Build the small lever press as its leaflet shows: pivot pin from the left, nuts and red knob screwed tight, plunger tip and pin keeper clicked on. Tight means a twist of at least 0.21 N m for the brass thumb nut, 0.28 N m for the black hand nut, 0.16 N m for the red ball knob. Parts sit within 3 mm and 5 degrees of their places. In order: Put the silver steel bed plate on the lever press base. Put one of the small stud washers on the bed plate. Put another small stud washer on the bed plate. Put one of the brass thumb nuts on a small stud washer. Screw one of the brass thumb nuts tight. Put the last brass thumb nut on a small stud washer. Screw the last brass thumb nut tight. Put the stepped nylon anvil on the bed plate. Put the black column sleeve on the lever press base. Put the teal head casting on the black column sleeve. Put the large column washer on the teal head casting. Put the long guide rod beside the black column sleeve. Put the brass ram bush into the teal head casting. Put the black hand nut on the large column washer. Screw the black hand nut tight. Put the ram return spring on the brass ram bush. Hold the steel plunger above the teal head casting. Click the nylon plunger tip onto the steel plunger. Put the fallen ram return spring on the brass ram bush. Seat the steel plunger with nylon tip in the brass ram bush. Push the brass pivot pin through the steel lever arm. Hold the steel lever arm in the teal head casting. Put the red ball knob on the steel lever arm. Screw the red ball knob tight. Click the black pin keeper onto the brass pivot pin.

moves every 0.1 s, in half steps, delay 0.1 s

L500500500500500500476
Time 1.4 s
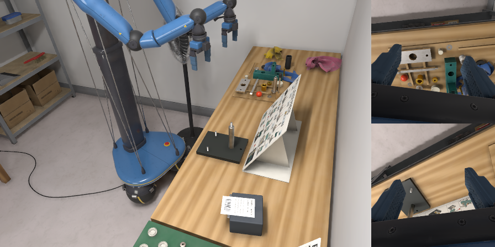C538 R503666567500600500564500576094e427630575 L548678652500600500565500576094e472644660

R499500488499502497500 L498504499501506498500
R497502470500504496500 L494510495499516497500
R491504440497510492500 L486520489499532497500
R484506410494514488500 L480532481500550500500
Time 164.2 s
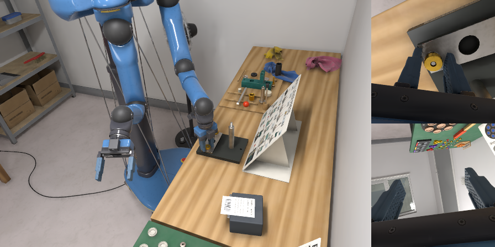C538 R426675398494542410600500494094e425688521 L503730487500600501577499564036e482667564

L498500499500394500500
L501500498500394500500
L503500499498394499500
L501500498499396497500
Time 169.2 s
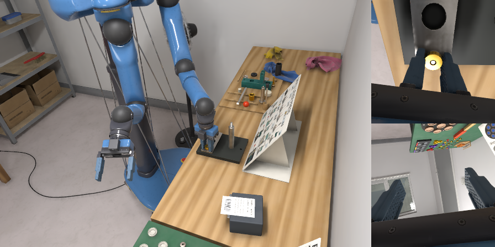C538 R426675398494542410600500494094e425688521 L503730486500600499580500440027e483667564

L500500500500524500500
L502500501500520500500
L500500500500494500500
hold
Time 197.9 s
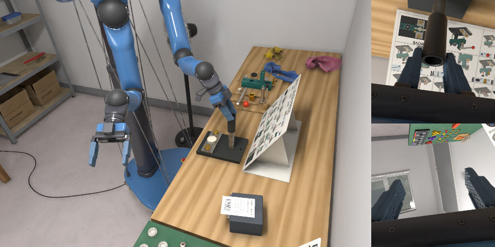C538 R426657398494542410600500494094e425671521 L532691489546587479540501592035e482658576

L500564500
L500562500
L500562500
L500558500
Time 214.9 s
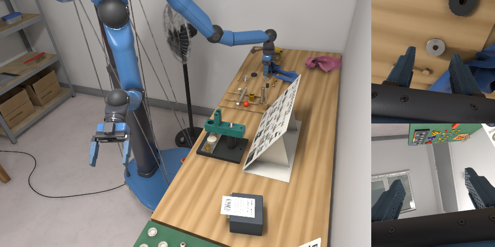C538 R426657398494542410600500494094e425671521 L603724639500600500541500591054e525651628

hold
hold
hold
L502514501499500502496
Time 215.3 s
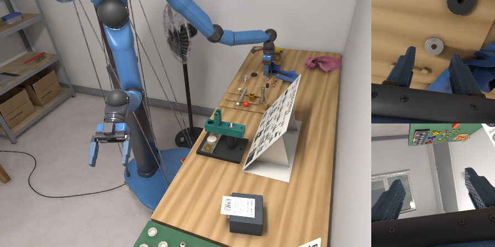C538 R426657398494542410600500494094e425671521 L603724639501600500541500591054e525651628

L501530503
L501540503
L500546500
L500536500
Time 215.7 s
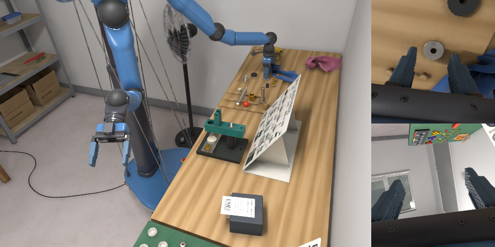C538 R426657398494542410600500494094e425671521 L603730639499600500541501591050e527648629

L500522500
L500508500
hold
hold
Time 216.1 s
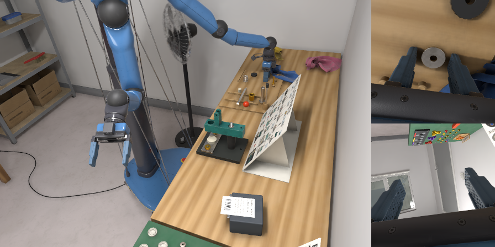C538 R426657398494542410600500494094e425671521 L603736639500600500541500591050e530646629

hold
L500500500500500500460
L500500500500500500460
L500500500500500500460
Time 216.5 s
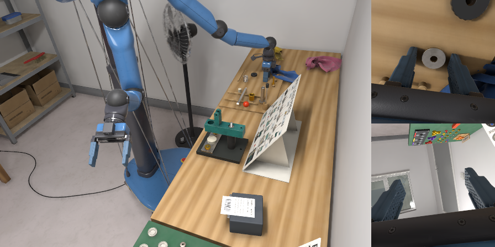C538 R426657398494542410600500494094e425671521 L603736639500600500541500591047e530646629

L500500500500500500460
hold
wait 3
L500488500
L499474497
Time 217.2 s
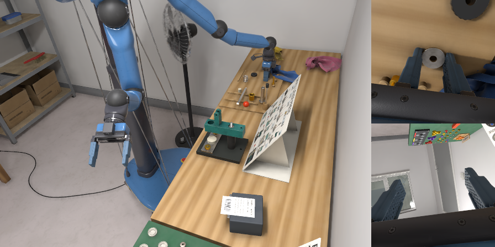C538 R426657398494542410600500494094e425671521 L603736639500600500541500591035e530646629

L491460482
L479452461
L466456432
L455466409
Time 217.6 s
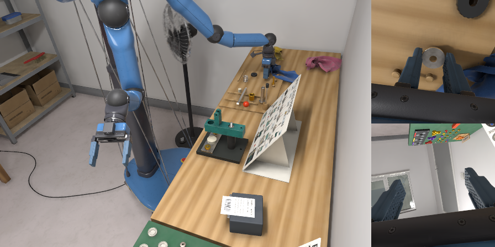C538 R426657398494542410600500494094e425671521 L601728635500600500541500591035e523652626

L448472397
L447472394
L448474392
L448474392
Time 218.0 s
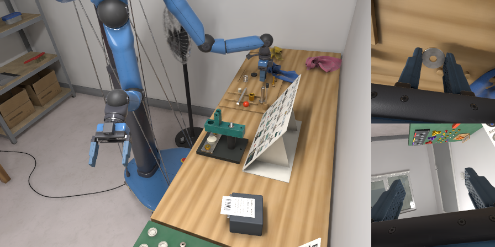C538 R426657398494542410600500493094e425671521 L591721613500600500541500591035e511660618

L446474392
L446474392
L446472392
L446472392
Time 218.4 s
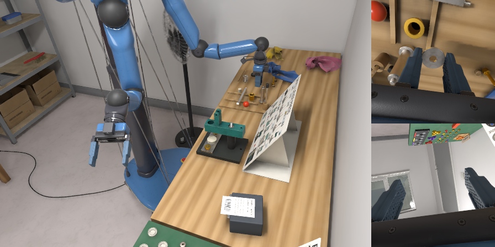C538 R426657398494542410600500493094e425671521 L579715590500600500541500591035e502664611

L447472390
L448474392
L448474392
L446472392
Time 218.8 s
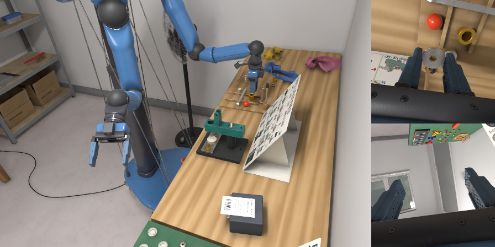C538 R426657398494542410600500493094e425671521 L568709566500600500541500591035e499664603

L447472390
L448474392
L446472392
L446472392498500499500
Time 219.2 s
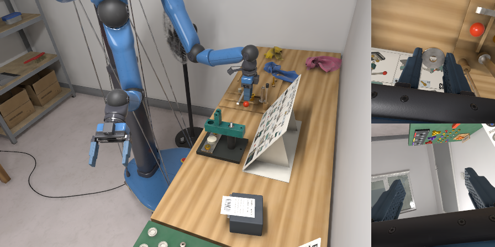C538 R426657398494542410600500493094e425671521 L556703542500600500541500591035e498662593

L448474392
L448474392
L448474392
L449474395
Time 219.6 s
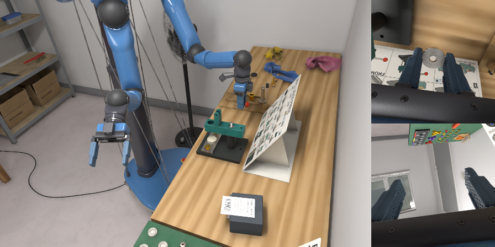C538 R426657398494542410600500493094e425671521 L545697517500600500541500591035e498656580

L450480400
L455488409
L466498432
L478502458
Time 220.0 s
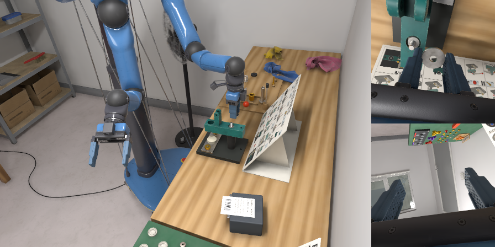C538 R426657398494542410600500494094e425671521 L534693495500600500541500591035e497646565

L491502482
L499500497
L502500501
hold
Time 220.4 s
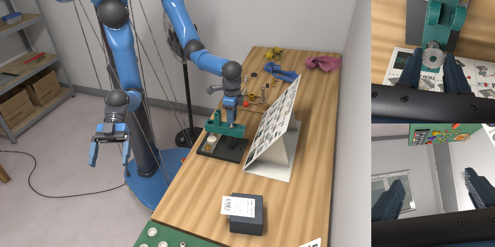C538 R426657398494542410600500494094e425671521 L531694489500600500541500591035e496643561

L500500500
L498506499
L497512501502500501500
L498514504
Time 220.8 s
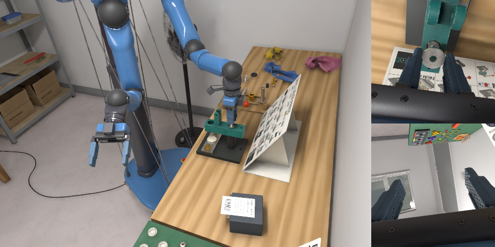C538 R426657398494542410600500494094e425671521 L531694489500600500541500591035e496643561

L499514502
L499516502499500502500
L500516500
L500516500
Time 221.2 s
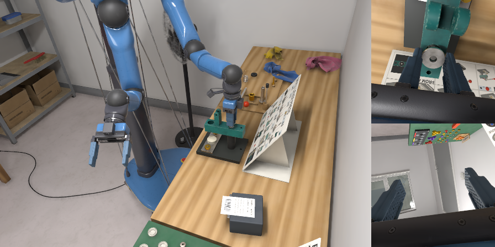C538 R426657398494542410600500494094e425671521 L531698490499600500541500591035e496643561

L500518500
L500514500
L500510500
hold
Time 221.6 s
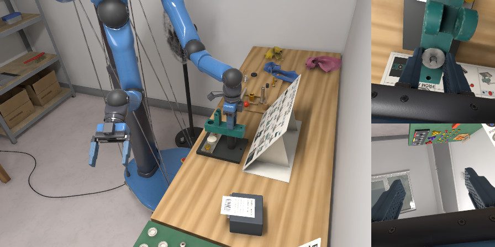C538 R426657398494542410600500494094e425671521 L531701489499600500541501591035e497643561

hold
L500500500500500500510
hold
hold
hold
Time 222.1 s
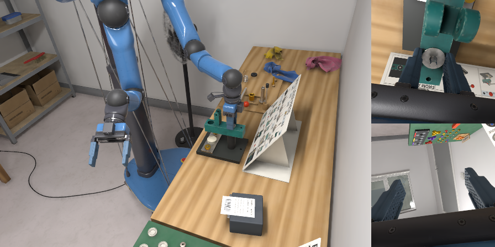C538 R426657398494542410600500494094e425671521 L531702489499600500541500591035e497643561

L499498502
L501488503
L503476504
L514464518501500498500
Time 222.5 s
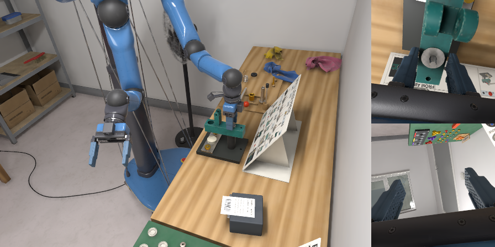C538 R426657398494542410600500494094e425671521 L531701490499600500541501591045e496643561

L530458539499500497500
L549466564498500495500
L565478582499500493500
L573486593497498492500
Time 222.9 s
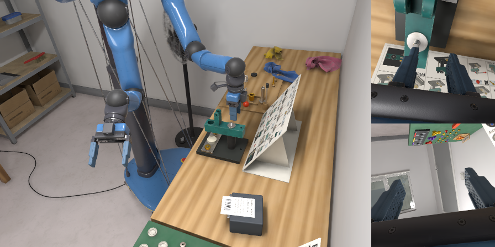C538 R426658398494542410600500494094e425671521 L537693498501600499541500591045e498648567

L576488595497498492500
L575488597497500492500
L574488596497500492500
L575488597497500492500
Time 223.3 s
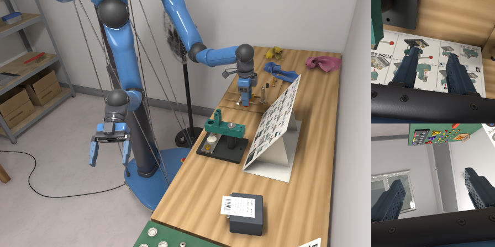C538 R426657398494542410600500494094e425671521 L553690519507600496540500591045e501655580

L576490595497500492500
L575494597497500492500
L576498595497500492500
L574502591497498492500
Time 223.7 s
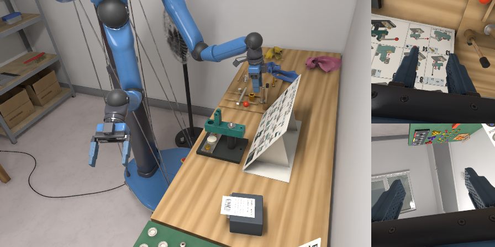C538 R426657398494542410600500494094e425671521 L570688540513599493541501591045e504658591

L565504582499498493500
L547504563499500493500
L530502539
L515500519
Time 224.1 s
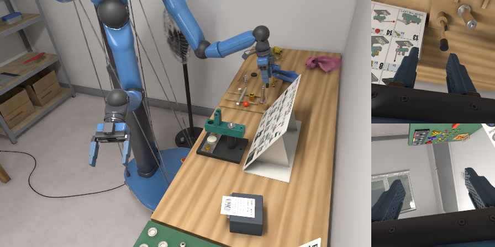C538 R426657398494542410600500494094e425671521 L584689558518598491540500592045e507659599

hold
hold
hold
hold
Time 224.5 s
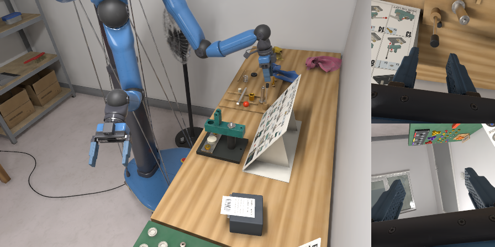C538 R426657398494542410600500494094e425671521 L586689561519598492540500592045e508659600

hold
L499514502500500500485
L497528501
L497540501
